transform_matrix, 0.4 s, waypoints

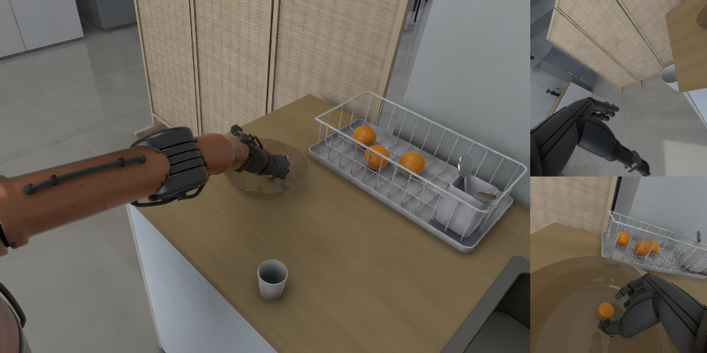R 611 -579 33, 48 12 -87, 24 -97 0, 25, tips 12 13 105, 12 65 105, 5 36 62, -8 34 55. L 429 -10 288, 0 0 -100, -100 0 0, 81, tips 13 10 103, 18 -89 104, 3 -89 105, -11 -90 102. Camera -236 -549 741, 76 -1 -65, 2 -100 5
right matrix: 0.843 0.239 0.481 0.611 0.209 -0.971 0.116 -0.579 0.495 0.002 -0.869 0.033; gripper: 0.025; thumb: 0.012 0.013 0.105; index: 0.012 0.065 0.105; middle: 0.005 0.036 0.062; ring: -0.008 0.034 0.055
left matrix: 0.000 -1.000 0.000 0.429 -1.000 0.000 0.001 -0.010 -0.001 0.000 -1.000 0.288; gripper: 0.081; thumb: 0.013 0.010 0.103; index: 0.018 -0.089 0.104; middle: 0.003 -0.089 0.105; ring: -0.011 -0.090 0.102

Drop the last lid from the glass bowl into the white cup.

right matrix: 0.843 0.238 0.482 0.618 0.209 -0.971 0.114 -0.578 0.495 0.005 -0.869 0.014; thumb: 0.013 0.013 0.105; middle: 0.005 0.036 0.063; ring: -0.008 0.034 0.054
left matrix: -0.001 -1.000 0.000 0.429 -1.000 0.001 0.001 -0.010 -0.001 0.000 -1.000 0.288
